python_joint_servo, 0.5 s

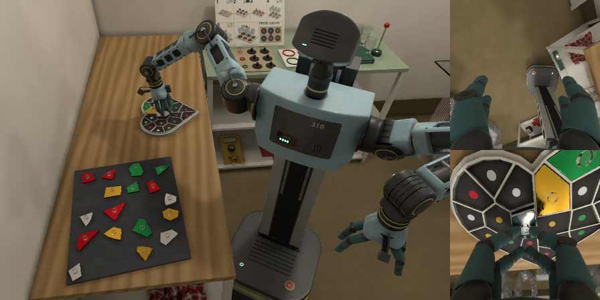R joints 65 143 -116 84 -62 67 -97, -91 -629 52, -9 20 -98, -91 -41 0, 10, tips 19 -13 131, 19 14 130, -19 8 128, -19 -7 128. L joints -23 130 37 114 -53 83 -48, 405 245 285, 0 0 -100, 0 -100 0, 112, tips 19 66 131, 19 -66 131, -19 -66 131, -19 66 131. Torso joints 673. Base. Camera 919 79 995, -66 -27 -70, -41 91 4
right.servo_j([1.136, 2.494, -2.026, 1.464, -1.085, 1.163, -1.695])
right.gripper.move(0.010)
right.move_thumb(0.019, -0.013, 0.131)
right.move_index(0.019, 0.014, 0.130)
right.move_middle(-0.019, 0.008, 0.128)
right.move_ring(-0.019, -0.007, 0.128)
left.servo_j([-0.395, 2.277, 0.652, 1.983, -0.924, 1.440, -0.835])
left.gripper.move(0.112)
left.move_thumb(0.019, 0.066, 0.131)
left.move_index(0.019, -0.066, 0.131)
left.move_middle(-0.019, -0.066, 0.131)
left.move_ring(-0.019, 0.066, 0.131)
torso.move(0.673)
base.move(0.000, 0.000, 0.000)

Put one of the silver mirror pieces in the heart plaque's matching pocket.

right.servo_j([1.116, 2.464, -2.057, 1.456, -1.048, 1.123, -1.706])
right.gripper.move(0.000)
right.move_thumb(0.019, -0.008, 0.129)
right.move_index(0.019, 0.006, 0.127)
right.move_middle(-0.019, 0.007, 0.128)
right.move_ring(-0.019, -0.006, 0.128)
